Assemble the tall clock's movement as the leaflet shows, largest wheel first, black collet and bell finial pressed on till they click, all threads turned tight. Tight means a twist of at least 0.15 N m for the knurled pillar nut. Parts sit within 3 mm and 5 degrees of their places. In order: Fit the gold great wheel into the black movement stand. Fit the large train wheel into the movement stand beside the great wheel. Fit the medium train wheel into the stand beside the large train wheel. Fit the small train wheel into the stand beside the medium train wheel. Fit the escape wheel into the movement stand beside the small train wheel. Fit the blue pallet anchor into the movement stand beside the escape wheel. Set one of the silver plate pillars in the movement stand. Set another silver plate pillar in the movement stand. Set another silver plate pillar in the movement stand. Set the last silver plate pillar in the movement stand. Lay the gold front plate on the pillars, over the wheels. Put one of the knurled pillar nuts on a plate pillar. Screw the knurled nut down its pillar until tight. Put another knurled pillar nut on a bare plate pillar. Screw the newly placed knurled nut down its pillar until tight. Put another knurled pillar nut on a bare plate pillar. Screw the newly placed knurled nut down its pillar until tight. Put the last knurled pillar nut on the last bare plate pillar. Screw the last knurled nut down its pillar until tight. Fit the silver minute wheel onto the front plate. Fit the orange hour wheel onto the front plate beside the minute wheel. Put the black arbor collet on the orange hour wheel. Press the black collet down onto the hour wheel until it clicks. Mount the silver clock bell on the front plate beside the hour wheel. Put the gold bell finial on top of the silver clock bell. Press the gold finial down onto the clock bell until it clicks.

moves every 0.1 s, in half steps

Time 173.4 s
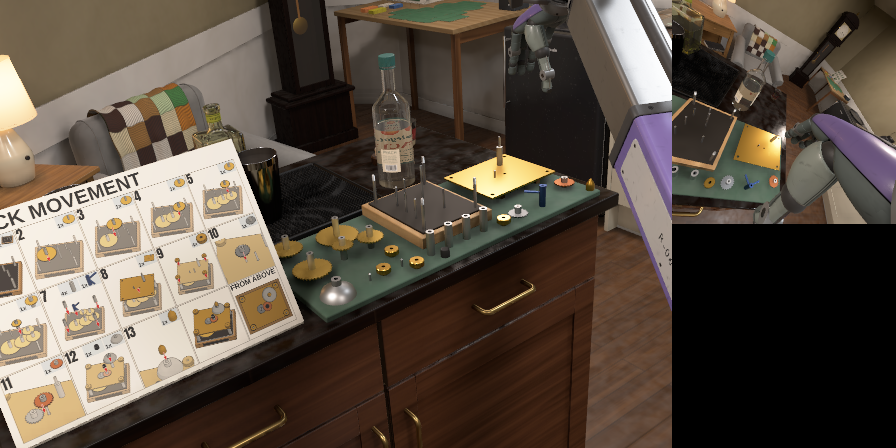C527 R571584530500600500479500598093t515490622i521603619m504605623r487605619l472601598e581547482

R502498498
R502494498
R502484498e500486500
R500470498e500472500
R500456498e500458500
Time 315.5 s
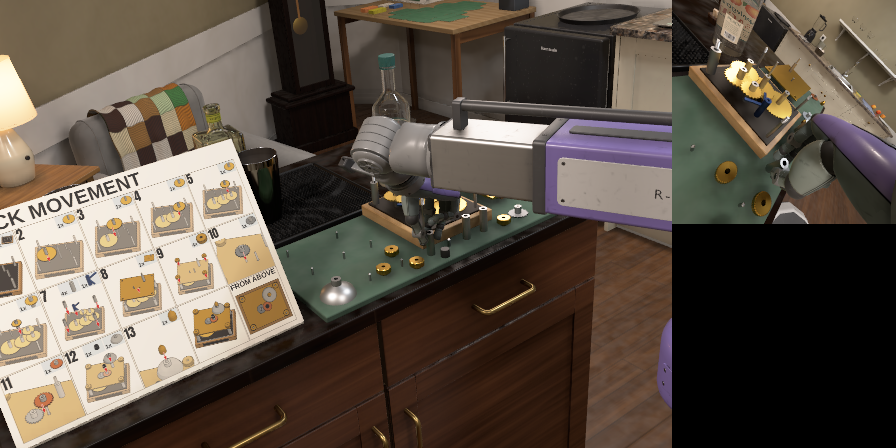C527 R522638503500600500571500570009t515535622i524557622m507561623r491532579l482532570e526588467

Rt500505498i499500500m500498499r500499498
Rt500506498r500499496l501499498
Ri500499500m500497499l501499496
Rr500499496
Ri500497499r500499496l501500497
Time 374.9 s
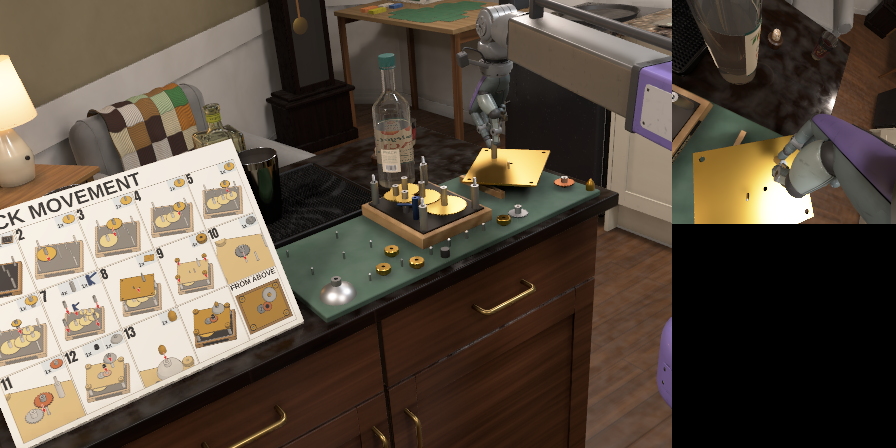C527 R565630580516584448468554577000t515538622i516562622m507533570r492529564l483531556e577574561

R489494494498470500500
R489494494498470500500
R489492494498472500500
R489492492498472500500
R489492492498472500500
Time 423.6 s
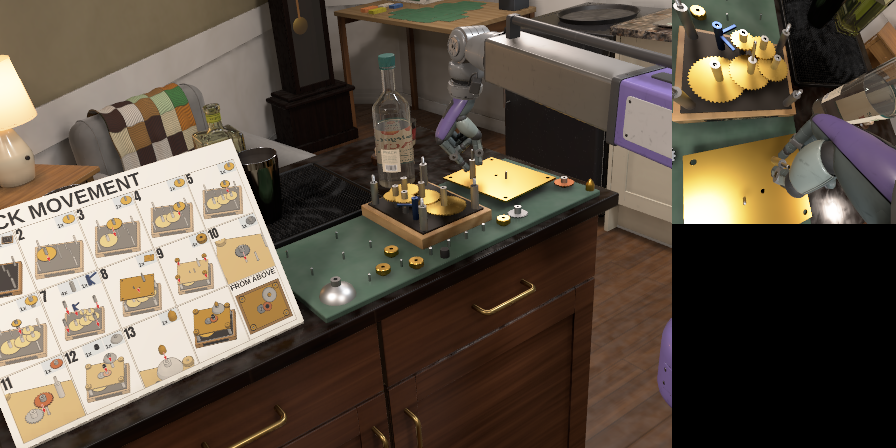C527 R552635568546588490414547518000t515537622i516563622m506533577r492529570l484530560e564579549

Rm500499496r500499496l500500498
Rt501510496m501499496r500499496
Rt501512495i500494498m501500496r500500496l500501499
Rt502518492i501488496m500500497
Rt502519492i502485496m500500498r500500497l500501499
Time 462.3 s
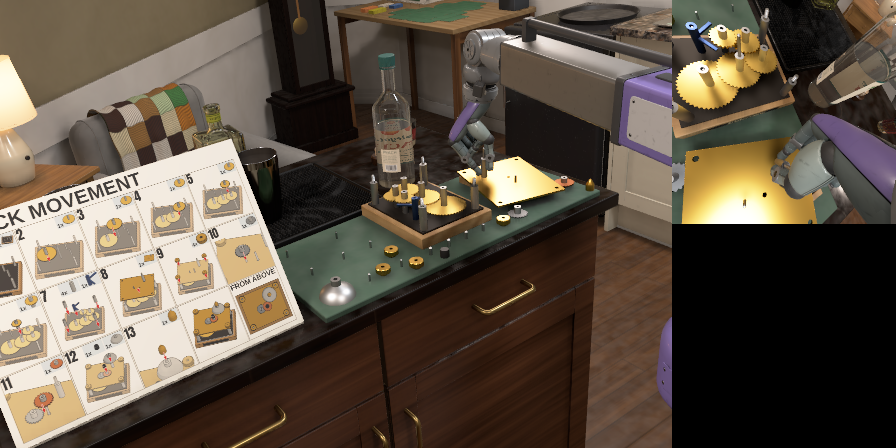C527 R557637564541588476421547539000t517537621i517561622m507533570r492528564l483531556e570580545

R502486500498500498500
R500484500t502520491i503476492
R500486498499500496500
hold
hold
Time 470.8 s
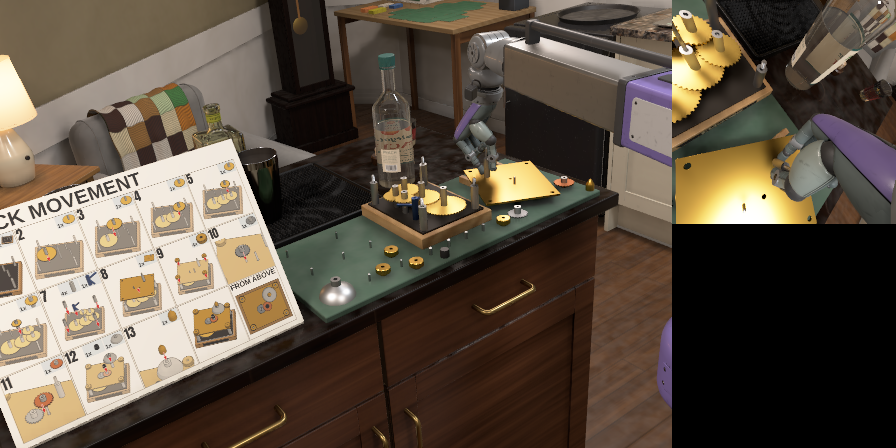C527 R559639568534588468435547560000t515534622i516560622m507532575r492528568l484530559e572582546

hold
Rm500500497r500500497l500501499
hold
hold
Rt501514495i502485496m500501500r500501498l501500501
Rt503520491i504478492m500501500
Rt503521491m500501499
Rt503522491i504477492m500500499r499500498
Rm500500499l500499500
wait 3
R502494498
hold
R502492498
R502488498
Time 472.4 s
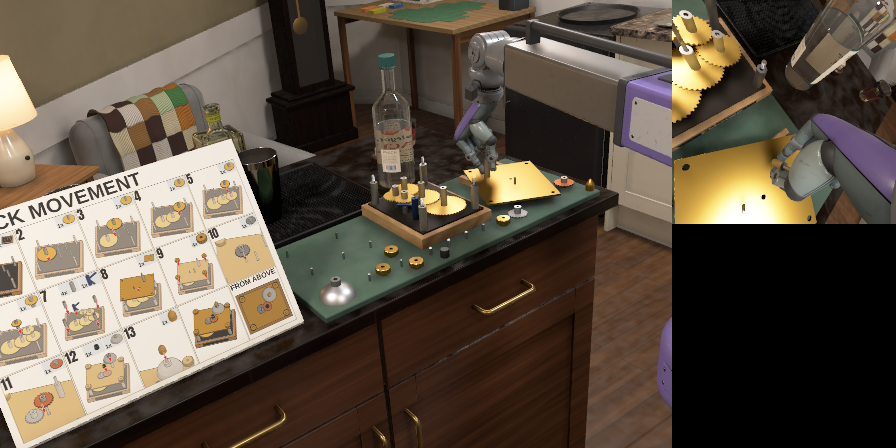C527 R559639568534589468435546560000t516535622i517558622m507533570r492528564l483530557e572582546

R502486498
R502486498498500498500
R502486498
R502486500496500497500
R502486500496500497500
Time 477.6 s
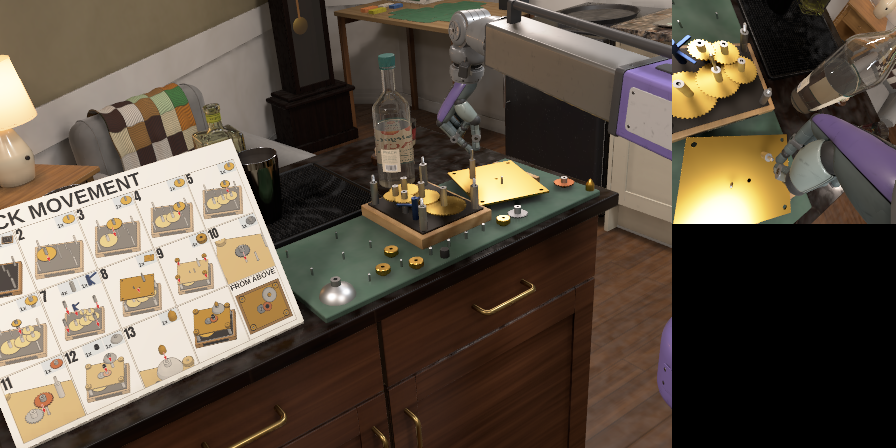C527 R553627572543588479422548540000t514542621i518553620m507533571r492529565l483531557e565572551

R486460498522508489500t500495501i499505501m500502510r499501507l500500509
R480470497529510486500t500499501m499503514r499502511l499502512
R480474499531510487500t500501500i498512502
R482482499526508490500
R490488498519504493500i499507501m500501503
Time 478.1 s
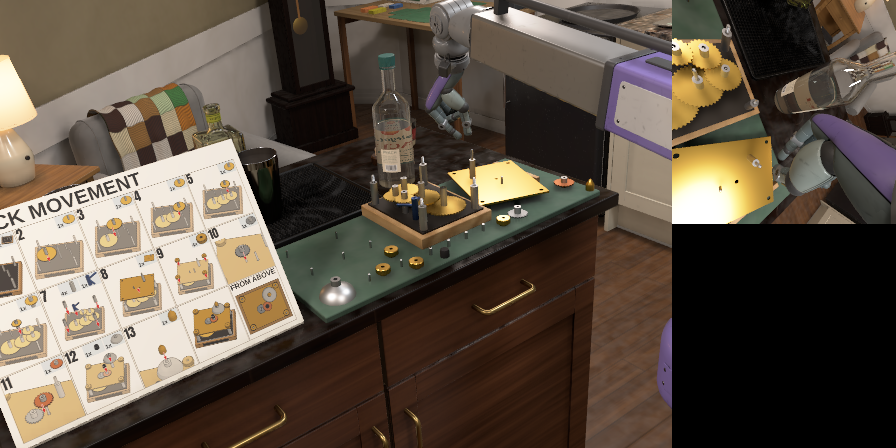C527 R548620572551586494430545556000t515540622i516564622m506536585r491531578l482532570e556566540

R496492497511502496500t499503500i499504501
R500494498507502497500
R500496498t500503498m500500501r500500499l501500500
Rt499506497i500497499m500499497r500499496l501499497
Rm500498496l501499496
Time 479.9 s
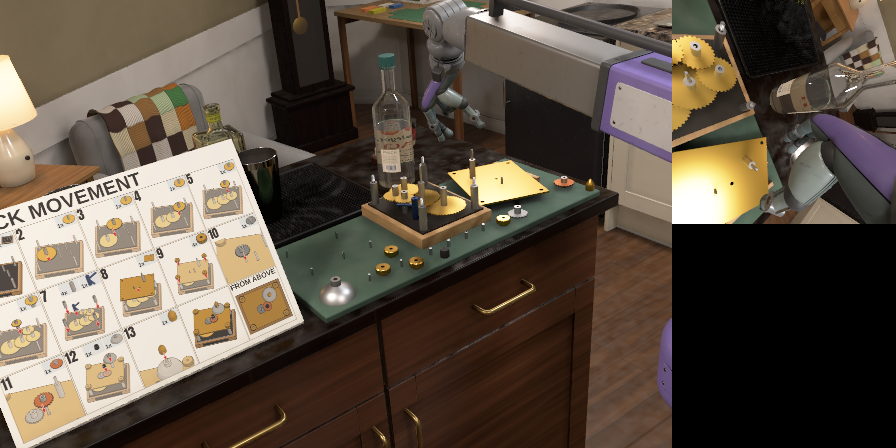C527 R547619572553585498432543560080t513499624i521598621m505591624r492531575l482531568e554566538

Rt502487497i504507498m502519499r499501503l500501502
Rm501510499l500501502
Rt501498499i501500500m500502499
R502508498t501503500i500496501m500498500
R505522497502500498500t500505501i500498500m500498500
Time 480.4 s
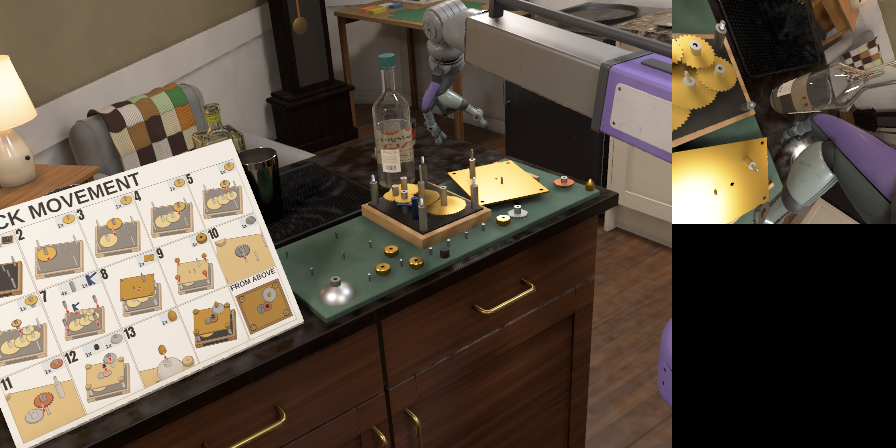C527 R547620572553585498432543560093t515493622i524600620m506601623r491532578l482532570e554567538

R505534497t500501500i500502499
R503538496t500502500i500501500m500499500
R502540498i500497501
R502540498t500501500i500497501
R504540499
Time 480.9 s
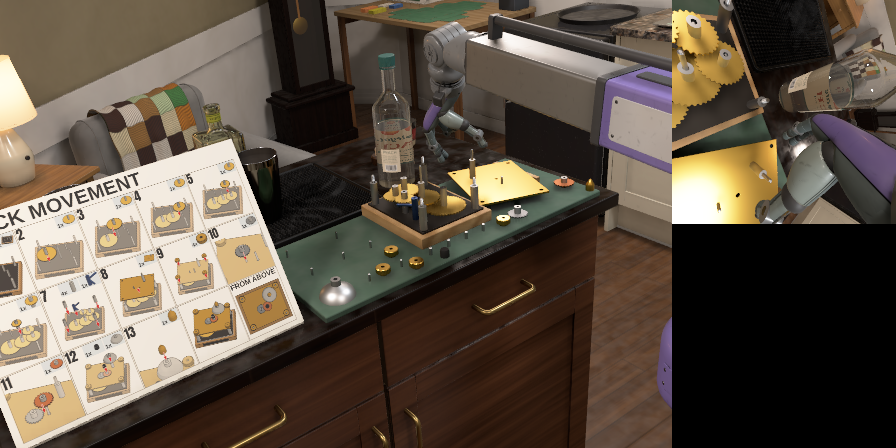C527 R547631572553585499433543560090t515495622i524599620m506600623r491532578l482532570e553576537

R502538498
R502534498
R502526498
R504516499
R504510499
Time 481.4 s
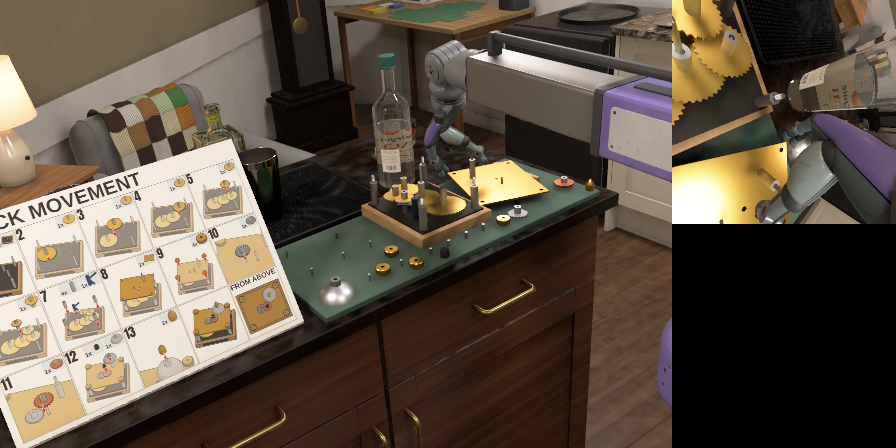C527 R547638572553585499433543560090t515495622i524599620m506600623r491532578l482532570e553583537

hold
R502500498
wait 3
R503500496t500502500i500502500m500498500
R503502496t500504500i500499501m500495500
R500504498t500504500i500495502
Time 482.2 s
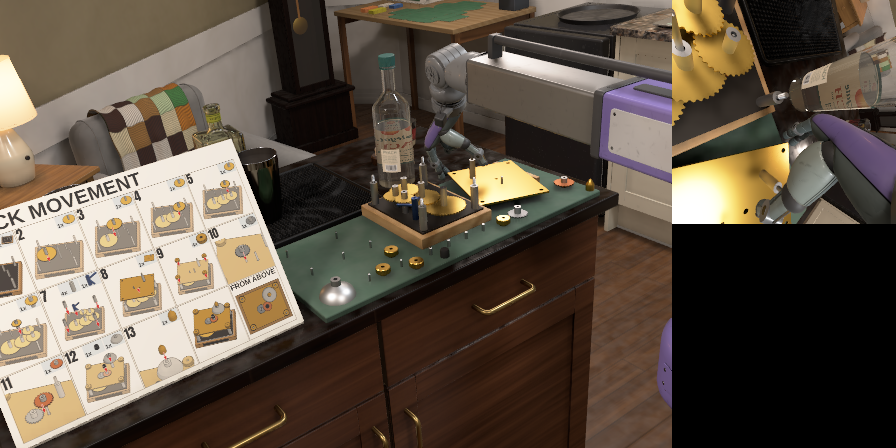C527 R547639572553585499433543560087t515497622i524600620m506598623r491532578l482532570e554584537

Rt500504500i500497501m500496500
R502502498i500496501
Rt500505500m500497500r500499499
Rt499500500i500499500m500499500r500499500
R502498498t500503500i500499500m500498500
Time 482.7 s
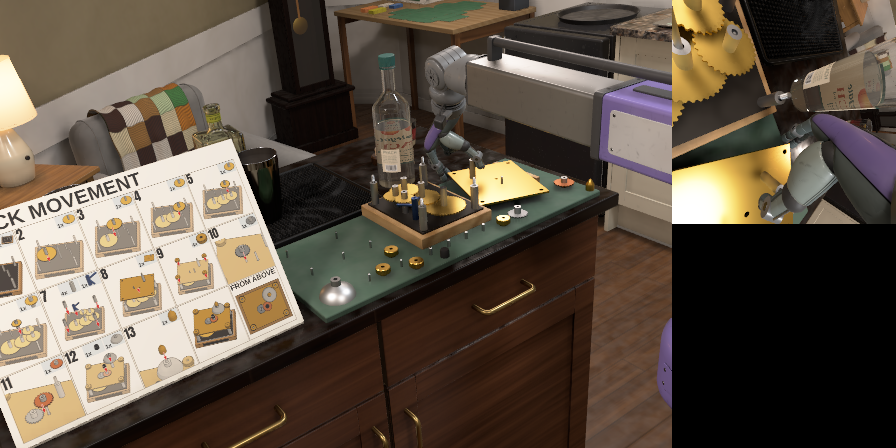C527 R547640572553585499433543560077t515502622i524595622m506593623r491531578l482532570e553585537

Rt500499500i500499500m500501500
hold
Ri500498501
Ri500497501
Ri500498501
hold
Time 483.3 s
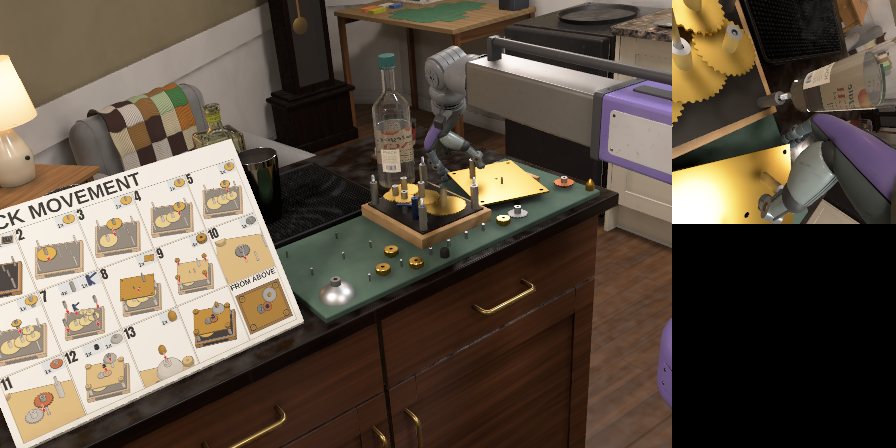C527 R547640572553585499433543560077t515501622i523592622m506594623r491531579l482532570e553585537

Ri501501500
R504496501
hold
hold
Ri500501500
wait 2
Rt500503500i499496501m500497500
Rt500505500i500495501m500495500
Ri500495501m500495500
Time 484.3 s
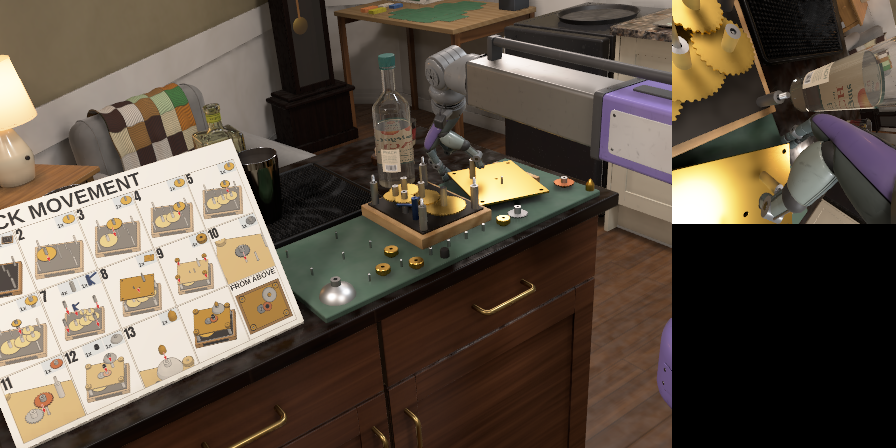C527 R547640573553585499433543560072t515504622i524590623m506591623r491531579l482532570e553585537

Rt500504500i500496500m500495500
Rt500499500i500501500m500495500
Rt500497500m500495500
Rm500495500
Rt500503500i500496501m500499500r500500499
Rt500509500i500493501m500497500r500499497l501500498
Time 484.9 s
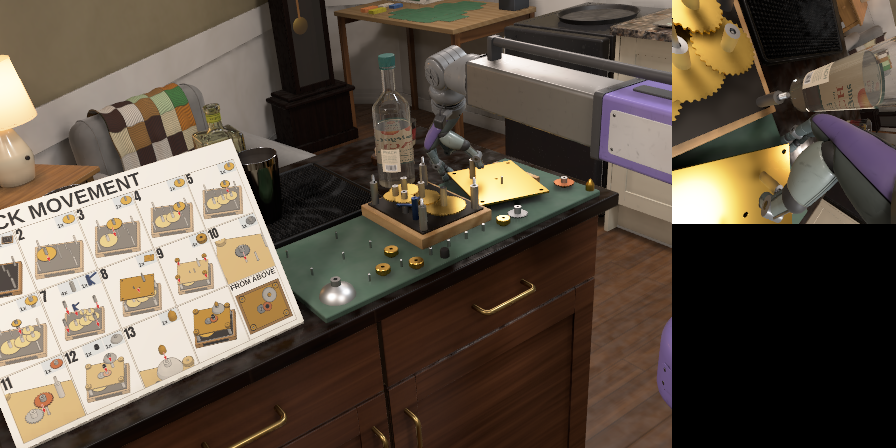C527 R547640573553585499433543560069t515504622i524590623m506585623r491531578l482532570e553585537

Rt500511500i500493501m500496500r501499496l502499496
Rr501499496
R503498496t500507500i499492501m500495499r500499496l502499496
Rr500499496l501499496
Rr500499496l501499496
Rr500499496l501499496
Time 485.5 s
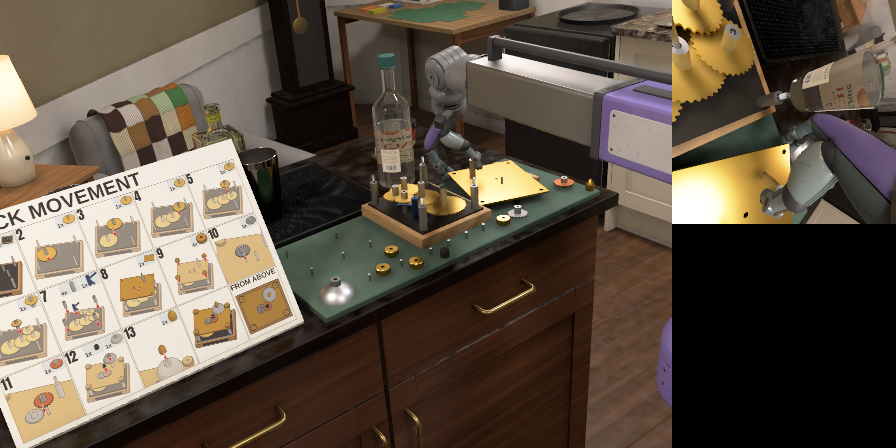C527 R547640573553585499433543560065t515507622i523589623m506584623r492529571l484530562e554585537

Ri500493501r500499496l501500497
Rt499507500m501496500r500499496l501500497
Rr500499496
hold
Rm500496499r500500497l500501499
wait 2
R502498498496500497500r500501498
R502500498495500495500
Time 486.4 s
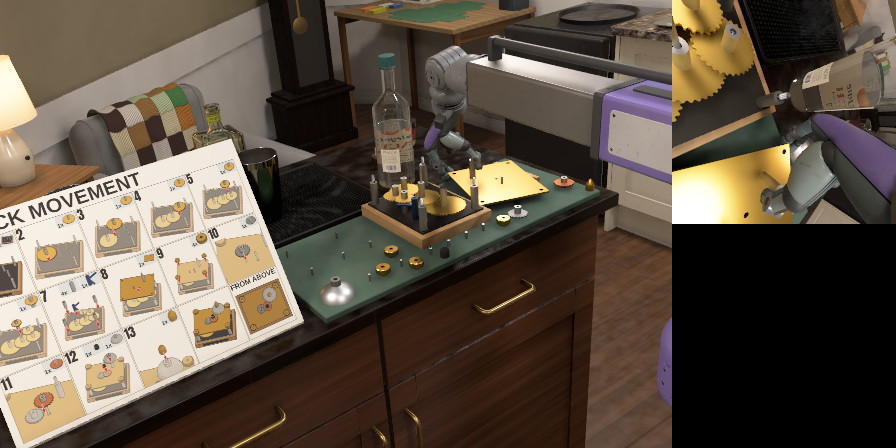C527 R547640573553585499433543560064t515508622i523589623m506585623r492528566l484531557e553585537

R505500497495500495500
R505500497495500495500r499500497
hold
hold
hold
Rt498513499i501489501m501492500r500501499l500500502
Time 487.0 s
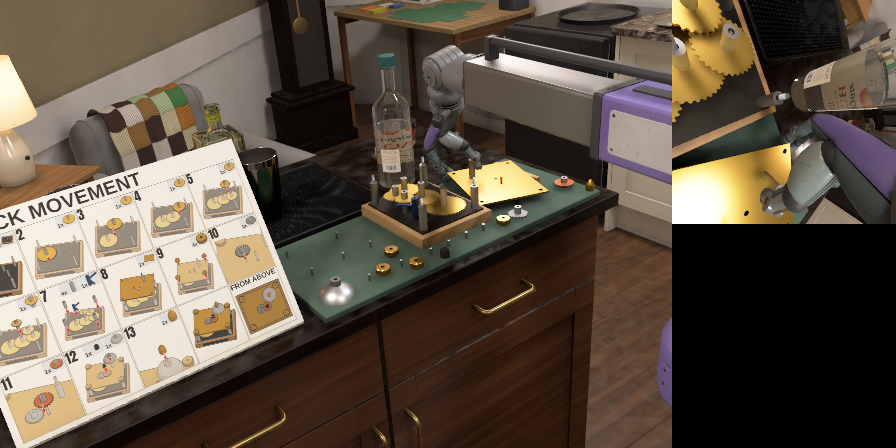C527 R547640573554584497434545560064t516509622i523590623m505585623r492529565l483531557e553585538

Rt499522497i500484501m501487499
Rm501487498l501500501
Ri500483501r500500498l501500500
Rt498520497
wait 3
R505498497
R505496497
R505494497
R503492496
R503488496496498497500
R503486496t496519497m501486498
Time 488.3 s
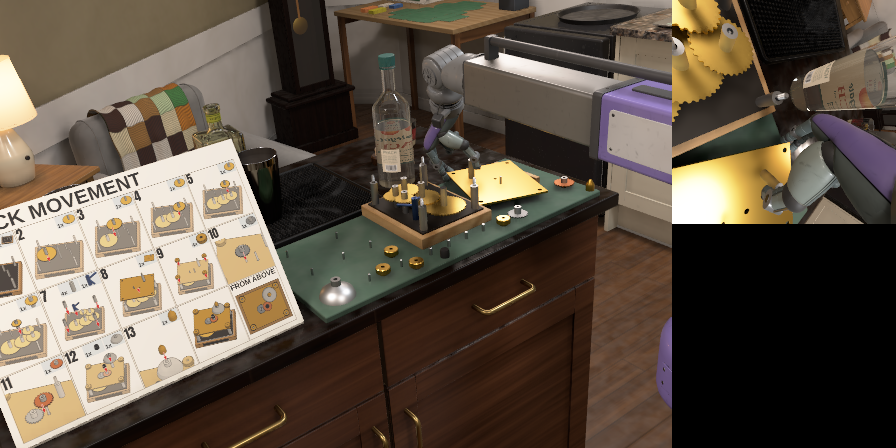C527 R547640573555584498434545560062t516511622i524590623m505586623r492529564l483531557e553584538

R503484496
R503484494
R502484498i498487500m501484497
hold
R500484500497500495500
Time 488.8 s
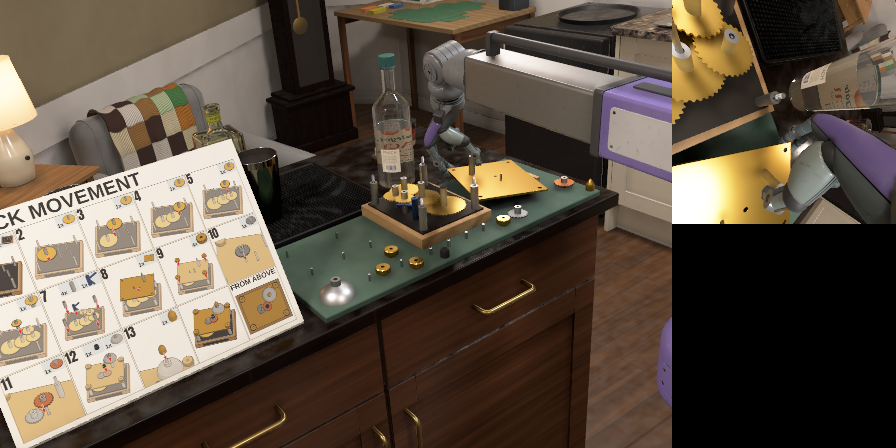C527 R548638572555584498433545559059t516511622i526585623m505585623r492529564l483531557e553583538

hold
hold
hold
hold
R502494498496500497500t497519497i496490501
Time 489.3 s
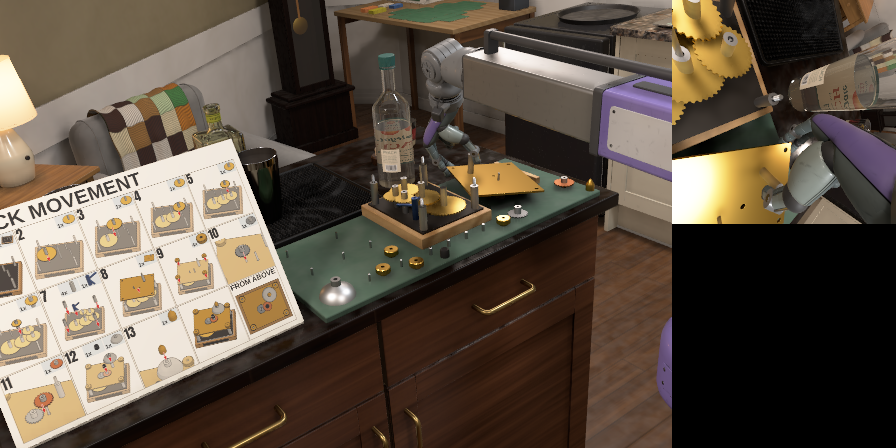C527 R547637572556583497434546559059t516511622i526585623m505585623r492529564l483531557e552582538

hold
hold
hold
R500494498496500497500
R500496498
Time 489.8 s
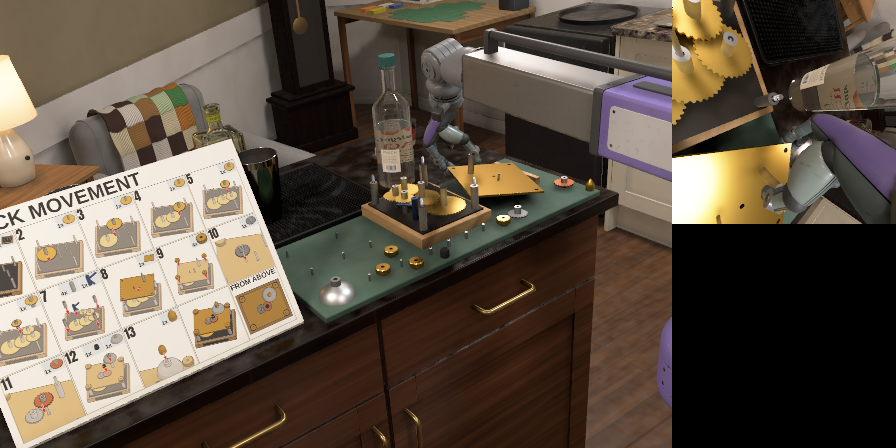C527 R547637572556583497434547559059t516511622i525586623m504585623r492529564l483531557e552582538

R500498498
R502500498t495519497i497489500m503485498
R502502498
R502502498
R502502498
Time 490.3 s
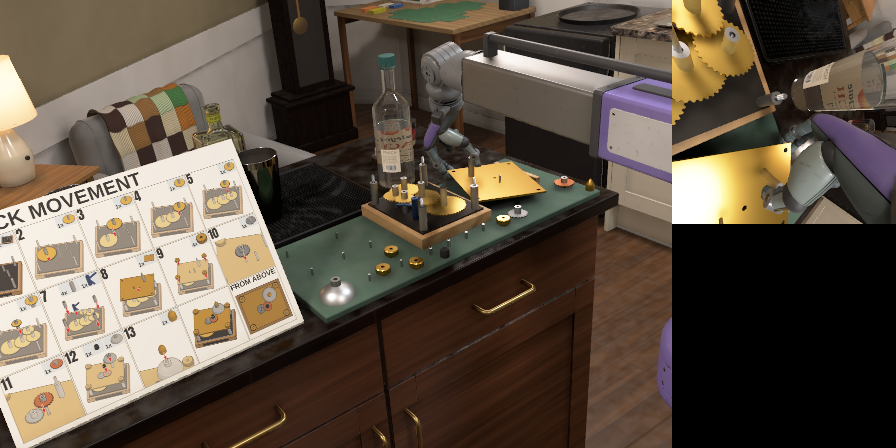C527 R547639572556583497434547559060t516511622i525586623m505586623r492529564l483531557e552583538

R500500498
R500502498
R502502498
hold
R502500498
hold
Rt499518497i496489500m503484497
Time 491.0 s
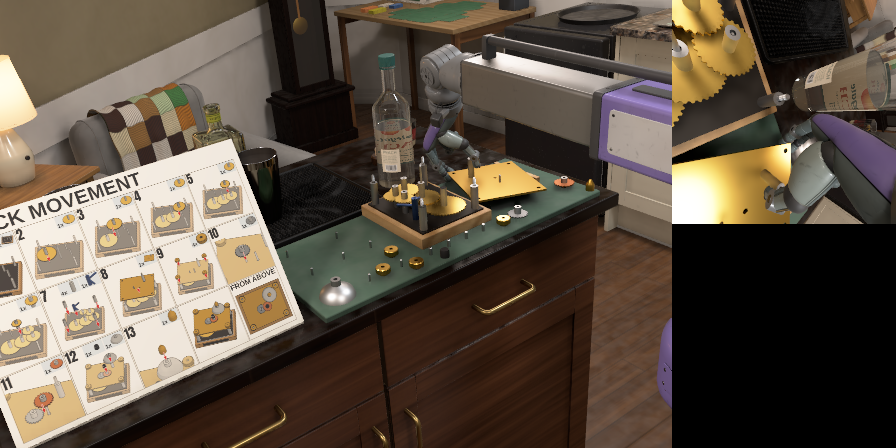C527 R547640572556583497434547559058t513512622i525584623m505585623r492529564l483531557e552584539

hold
hold
R504502499500500500500t500509499i498495500m501492499r500500499
Rt500501500i500501500m500501500r499500500
Rt500500501r499500500
Rt500499500i500502500m500501500r500500499
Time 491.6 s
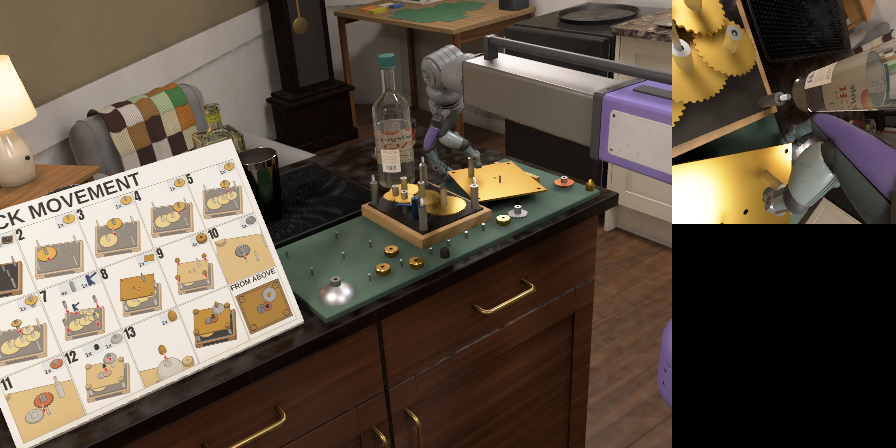C527 R547640572555583497434546559062t513509622i524585623m504587623r492529565l483531557e552585538

R504502501m500501500r500500499
Rt500501500i501503500
Rt499496500i501507499m501505500r500500501l500500501
Rt500494499i500510498r500500505l500500502
Rt501495499i500512498m501503500r499501509l500500508
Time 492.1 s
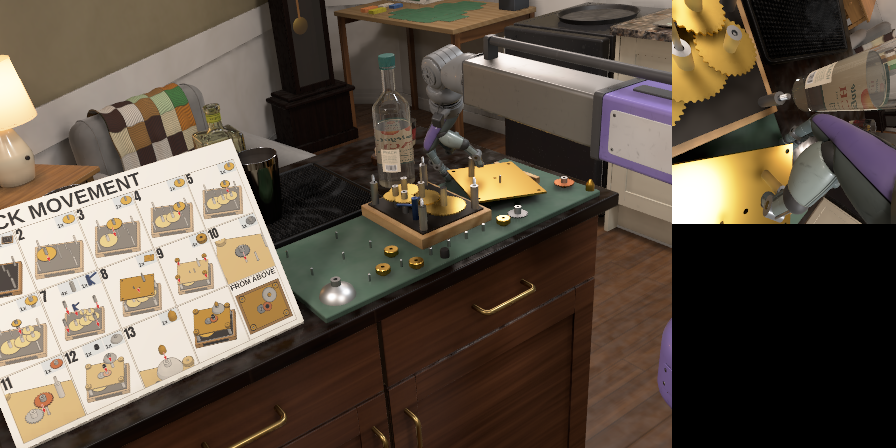C527 R547640572556583497434546559070t514504622i524585623m505592623r492529568l483531558e552584538

Ri499513497m501501500l500500508
Rt501498500i499516496m501502500r499502507l500501509
Rt501498501i500518496m501503500r500501503l500500505
Ri501518495r500501503l500500504
Ri501517495l500501502
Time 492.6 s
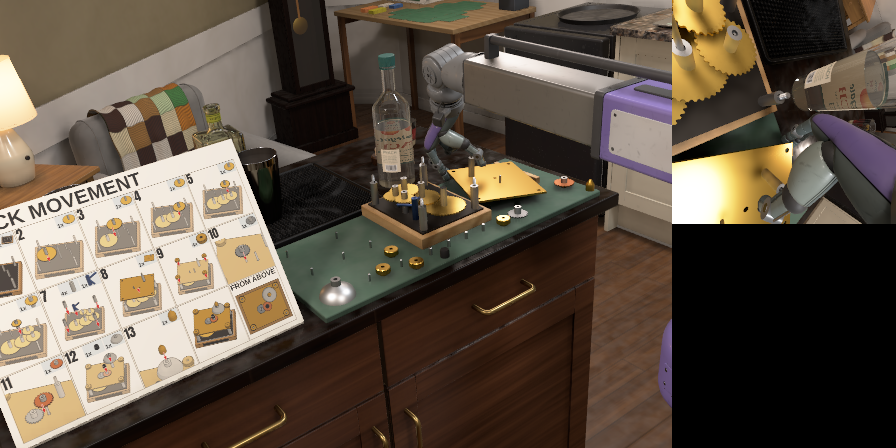C527 R548640572555583497434546559080t515500622i522595622m506595623r491531577l482531568e552584538

Ri502516495
Ri501500500l500501501
Ri500490503l500501502
Ri500489504
hold
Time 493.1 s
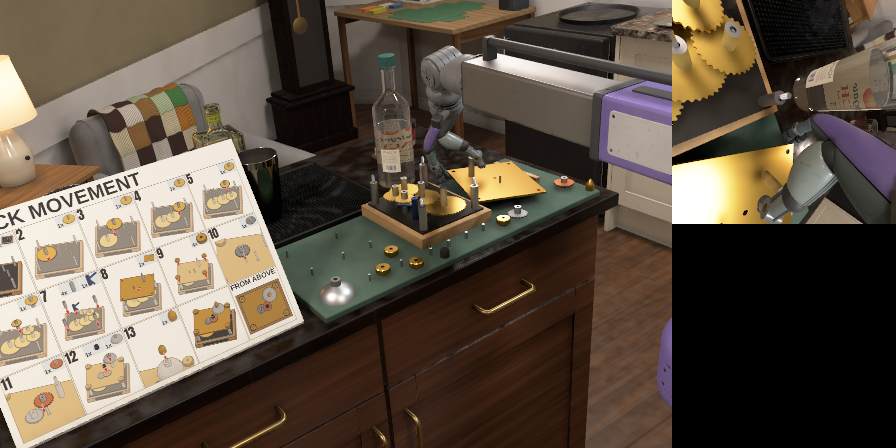C527 R547641573556583497434547559082t515500622i524599621m506595623r491531578l482532570e552585539

Ri500495502
Ri500495501
Ri500495501
Ri500494502
hold
R503494496497498504500i500493502
R503490494497496508500
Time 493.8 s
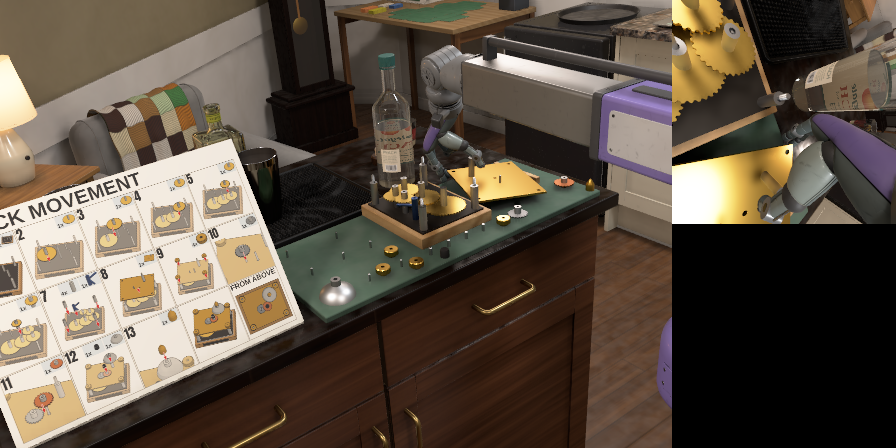C527 R547640573555583497433546558080t515500622i523595622m506595623r491531578l482532570e552584539

R505490495497496508500
R503492496497498506500i501499500
Ri501502500
R502496498500500502500i500504499
R502496498
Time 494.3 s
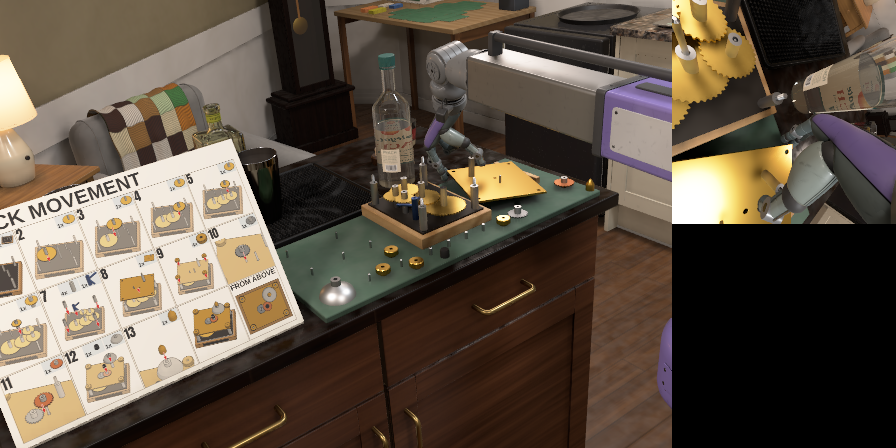C527 R547639572552585496431545556079t515500622i524593622m506595623r491531578l482532570e554583539

hold
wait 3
Rt500503500i500497501m500496500
Rt500504500i500495501m500495500
Rt500505500i500495501m500495500
Ri500495501m500495500
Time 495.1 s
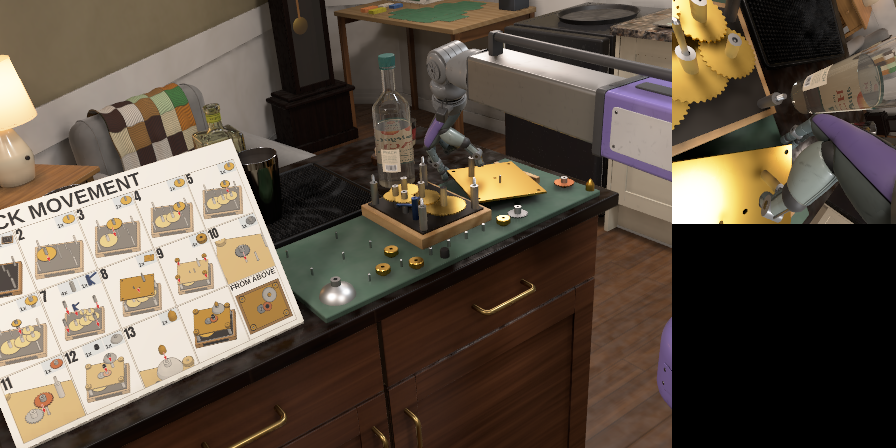C527 R547639572552586496431545556071t515504622i524590623m506591623r491531578l482532570e554583539

Rt500503500i500495500m500501500
Rm500501500
Rt500503500i500496500
Rt500503500i500499500
Rt500503500
Ri500496500m500498500
Rt500507499i500493500m500495500r500499496l501500497
Rt500507499l501499496
Rt500509499i499494500m500494500r500499496l502499496
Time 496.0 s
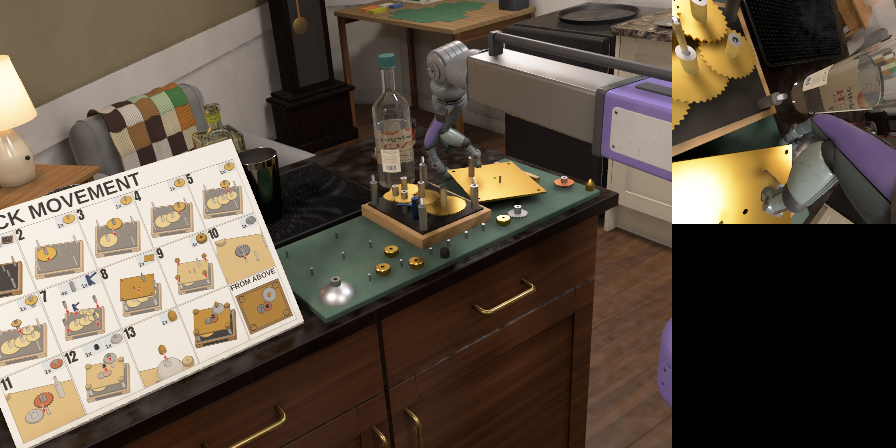C527 R547639572552586496431545556063t516509622i524583623m506590623r491531576l482532567e554583539

Ri499494500r500499496l502499496
Rr500499496l501500496
Rr500499496l501499496
Rr500499496l501499496
Rr500499496
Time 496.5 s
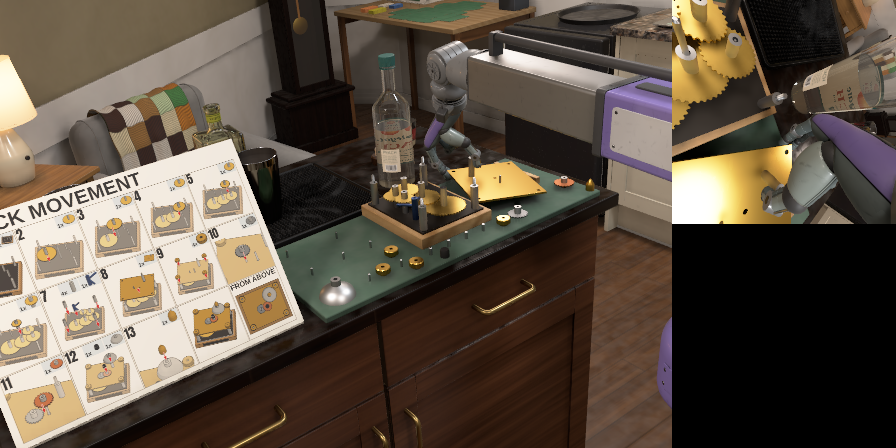C527 R547639572552586496430545556062t516509622i524583623m506590623r492529571l484530561e554583539

Rr500499496l500500498
Rr500499496
R504494499
Rr500500497l500501499
hold
hold
R502496498t499508499r500501497
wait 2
Rt499515499i498490500m501491499l501500502
Rt500524496i498485499m500486498
Rt500525496l501500501
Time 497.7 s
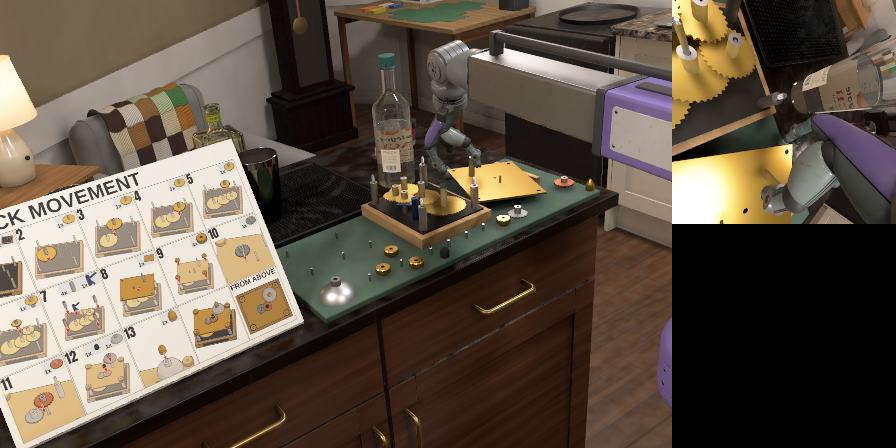C527 R547639572551586496430544557060t516510622i524582623m506589623r492529565l483531557e555583539

hold
Rt500525495
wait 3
R502494498
hold
R500492498500500498500i497486499m502486498
R500490500501500496500
R500488498
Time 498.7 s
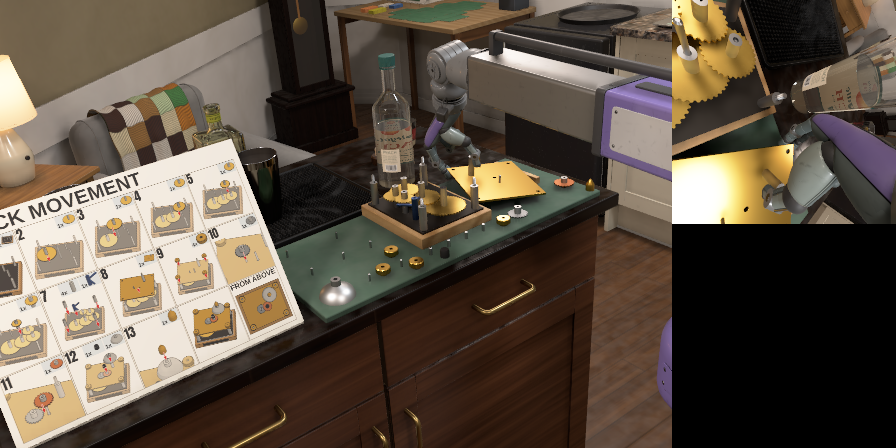C527 R547638572552585497431545557059t516512622i525582623m505589623r492529565l483531557e554583538

R500486498501500496500
R501486496
R500488498501500496500t499522496
R500488498499500494500
hold
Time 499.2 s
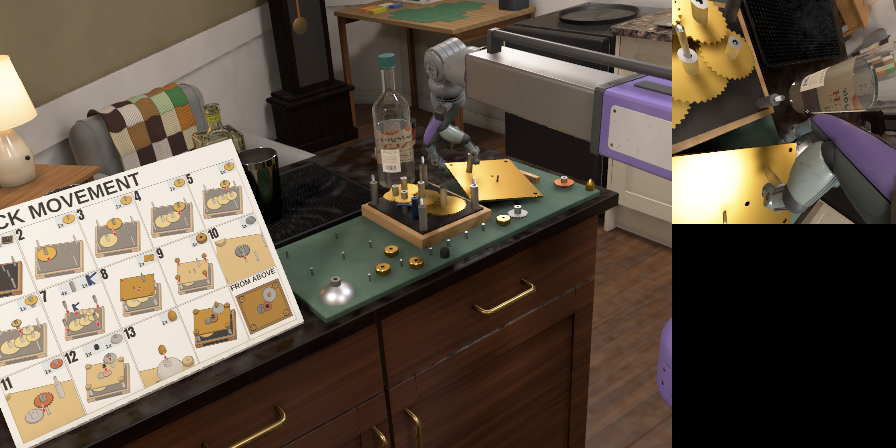C527 R547637572554584498432545557057t517513622i524581623m506589622r492529565l483531557e553581538

R500490498
hold
R502492498
R502492498
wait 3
Rt497522496
hold
R502494500499500496500
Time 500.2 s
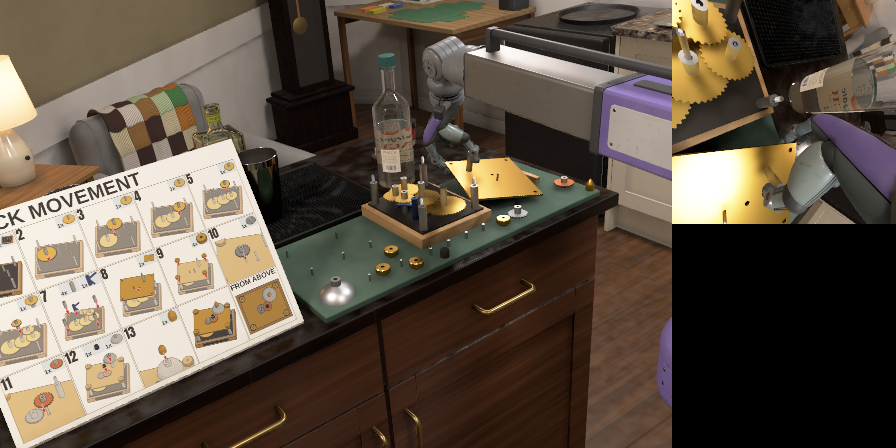C527 R547636572555584498432546557057t516513622i524581623m506589622r492529565l483531557e553581538

hold
R504494501497500493500
R506492503495500493500
R505492505495500491500
R507494505495500491500
